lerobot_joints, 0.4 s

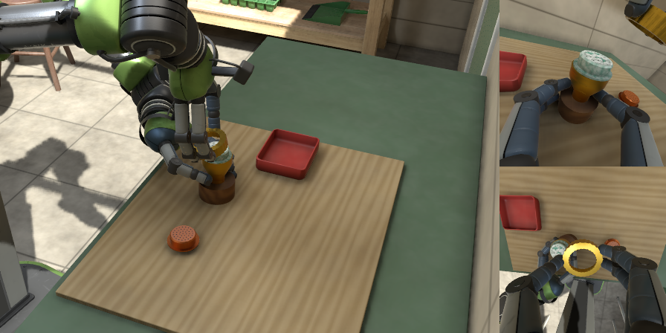R joints -22 17 82 44 -87 94, 545 59 155, 12 13 -98, 30 -95 -9, 49, tips 0 -35 145, 12 31 147, -12 32 147. L joints 3 -8 61 111 -61 -24, 521 115 48, 95 -22 -22, -18 -96 21, 40, tips 0 23 145, 12 -25 147, -12 -43 146. Torso joints 813. Camera 934 -537 622, -38 71 -59, 87 49 4
{"right_j1.pos": -21.8, "right_j2.pos": 17.4, "right_j3.pos": 82.5, "right_j4.pos": 44.3, "right_j5.pos": -86.9, "right_j6.pos": 94.3, "right_grip.pos": 39, "right_thumb_x.pos": 0.0, "right_thumb_y.pos": -35.1, "right_thumb_z.pos": 145.0, "right_index_x.pos": 11.5, "right_index_y.pos": 30.6, "right_index_z.pos": 146.5, "right_middle_x.pos": -11.5, "right_middle_y.pos": 32.3, "right_middle_z.pos": 146.6, "left_j1.pos": 2.8, "left_j2.pos": -7.7, "left_j3.pos": 61.1, "left_j4.pos": 110.9, "left_j5.pos": -61.2, "left_j6.pos": -23.7, "left_grip.pos": 32, "left_thumb_x.pos": 0.0, "left_thumb_y.pos": 23.0, "left_thumb_z.pos": 145.4, "left_index_x.pos": 11.5, "left_index_y.pos": -25.1, "left_index_z.pos": 146.9, "left_middle_x.pos": -11.5, "left_middle_y.pos": -43.0, "left_middle_z.pos": 146.4, "t1.pos": 812.5}

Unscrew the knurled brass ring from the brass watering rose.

{"right_j1.pos": -3.1, "right_j2.pos": 9.7, "right_j3.pos": 87.5, "right_j4.pos": 59.7, "right_j5.pos": -87.0, "right_j6.pos": 70.7, "right_grip.pos": 28, "right_thumb_x.pos": 0.0, "right_thumb_y.pos": -20.1, "right_thumb_z.pos": 142.0, "right_index_x.pos": 11.5, "right_index_y.pos": 18.5, "right_index_z.pos": 144.3, "right_middle_x.pos": -11.5, "right_middle_y.pos": 17.2, "right_middle_z.pos": 143.6, "left_j1.pos": 5.8, "left_j2.pos": -16.5, "left_j3.pos": 79.6, "left_j4.pos": 95.1, "left_j5.pos": -59.8, "left_j6.pos": -7.9, "left_grip.pos": 52, "left_thumb_x.pos": 0.0, "left_thumb_y.pos": 36.4, "left_thumb_z.pos": 145.2, "left_index_x.pos": 11.5, "left_index_y.pos": -35.1, "left_index_z.pos": 146.6, "left_middle_x.pos": -11.5, "left_middle_y.pos": -46.1, "left_middle_z.pos": 146.7, "t1.pos": 812.6}
